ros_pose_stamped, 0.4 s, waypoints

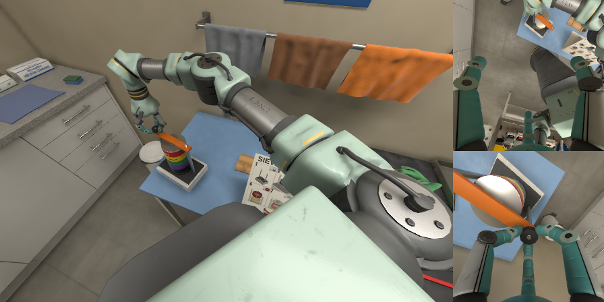R 643 -52 1067, 0 0 -100, 83 55 0, 26, tips 0 -20 147, 19 11 146, -18 10 146. L 478 70 1532, 0 0 -100, 0 -100 0, 142, tips 0 82 147, 71 -41 147, -71 -41 147. Base. Head -32 52. Camera 92 -40 1531, 52 -33 -79, -53 -85 0
right_pose: {position: {x: 0.6428, y: -0.0517, z: 1.0670}, orientation: {x: 0.473, y: 0.881, z: -0.001, w: 0.001}}
right_gripper: {position: 0.0258}
right_thumb: {thumb_x: 0.0000, thumb_y: -0.0204, thumb_z: 0.1468}
right_index: {index_x: 0.0192, index_y: 0.0107, index_z: 0.1460}
right_middle: {middle_x: -0.0180, middle_y: 0.0098, middle_z: 0.1459}
left_pose: {position: {x: 0.4783, y: 0.0701, z: 1.5320}, orientation: {x: 1.000, y: 0.000, z: 0.000, w: 0.000}}
left_gripper: {position: 0.1421}
left_thumb: {thumb_x: 0.0000, thumb_y: 0.0820, thumb_z: 0.1466}
left_index: {index_x: 0.0711, index_y: -0.0410, index_z: 0.1465}
left_middle: {middle_x: -0.0711, middle_y: -0.0410, middle_z: 0.1465}
base: {forward: 0.0000, left: 0.0000, turn_left: 0.000}
head: {pan: -0.558, tilt: 0.908}

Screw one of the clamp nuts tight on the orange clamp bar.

right_pose: {position: {x: 0.6434, y: -0.0509, z: 1.0677}, orientation: {x: 0.473, y: 0.881, z: 0.000, w: 0.002}}
right_gripper: {position: 0.0262}
right_thumb: {thumb_x: 0.0000, thumb_y: -0.0220, thumb_z: 0.1469}
right_index: {index_x: 0.0198, index_y: 0.0109, index_z: 0.1462}
right_middle: {middle_x: -0.0183, middle_y: 0.0105, middle_z: 0.1459}
base: {forward: 0.0002, left: 0.0002, turn_left: 0.000}
